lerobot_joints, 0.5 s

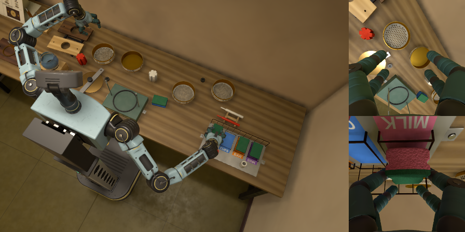R joints 132 134 -131 94 -89 46 48, 368 -612 848, 73 1 -68, -1 100 0, 41, tips 19 -28 131, 19 30 131, -19 24 131, -19 -24 131. L joints 99 52 -73 99 -93 102 9, 522 240 1122, 29 0 -96, 76 -60 23, 63, tips 19 39 131, 19 -40 131, -19 -40 131, -19 40 131. Torso joints 682. Base. Camera -196 -551 2283, 36 13 -93, 43 -90 4
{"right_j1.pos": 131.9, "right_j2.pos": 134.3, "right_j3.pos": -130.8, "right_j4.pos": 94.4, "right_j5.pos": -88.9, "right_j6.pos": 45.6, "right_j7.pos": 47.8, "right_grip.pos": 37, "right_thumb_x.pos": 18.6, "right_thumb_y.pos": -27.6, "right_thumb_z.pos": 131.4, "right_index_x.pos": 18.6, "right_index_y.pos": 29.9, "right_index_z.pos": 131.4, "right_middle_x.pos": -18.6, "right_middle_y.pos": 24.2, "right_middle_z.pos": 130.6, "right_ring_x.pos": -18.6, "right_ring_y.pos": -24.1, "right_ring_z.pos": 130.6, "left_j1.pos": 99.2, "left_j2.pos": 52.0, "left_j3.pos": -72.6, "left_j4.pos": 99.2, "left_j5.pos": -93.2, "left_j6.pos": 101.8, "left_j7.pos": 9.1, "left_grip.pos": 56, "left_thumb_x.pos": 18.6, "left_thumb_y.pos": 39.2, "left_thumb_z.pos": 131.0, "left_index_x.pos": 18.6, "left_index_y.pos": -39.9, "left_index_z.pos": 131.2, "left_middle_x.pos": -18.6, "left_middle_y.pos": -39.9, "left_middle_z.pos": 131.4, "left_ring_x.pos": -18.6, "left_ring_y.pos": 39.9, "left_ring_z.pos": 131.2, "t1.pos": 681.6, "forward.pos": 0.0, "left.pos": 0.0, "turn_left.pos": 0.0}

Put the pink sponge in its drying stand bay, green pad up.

{"right_j1.pos": 134.0, "right_j2.pos": 134.7, "right_j3.pos": -133.7, "right_j4.pos": 92.2, "right_j5.pos": -88.8, "right_j6.pos": 44.2, "right_j7.pos": 45.7, "right_grip.pos": 52, "right_thumb_x.pos": 18.6, "right_thumb_y.pos": -39.3, "right_thumb_z.pos": 131.4, "right_index_x.pos": 18.6, "right_index_y.pos": 38.6, "right_index_z.pos": 131.4, "right_middle_x.pos": -18.6, "right_middle_y.pos": 38.7, "right_middle_z.pos": 131.8, "right_ring_x.pos": -18.6, "right_ring_y.pos": -38.7, "right_ring_z.pos": 131.8, "left_j1.pos": 99.3, "left_j2.pos": 51.8, "left_j3.pos": -72.6, "left_j4.pos": 99.0, "left_j5.pos": -93.2, "left_j6.pos": 102.0, "left_j7.pos": 9.1, "left_grip.pos": 56, "left_thumb_x.pos": 18.6, "left_thumb_y.pos": 39.2, "left_thumb_z.pos": 131.0, "left_index_x.pos": 18.6, "left_index_y.pos": -39.8, "left_index_z.pos": 131.2, "left_middle_x.pos": -18.6, "left_middle_y.pos": -39.8, "left_middle_z.pos": 131.5, "left_ring_x.pos": -18.6, "left_ring_y.pos": 40.0, "left_ring_z.pos": 131.2, "t1.pos": 680.9, "forward.pos": 0.0, "left.pos": -0.1, "turn_left.pos": 0.0}
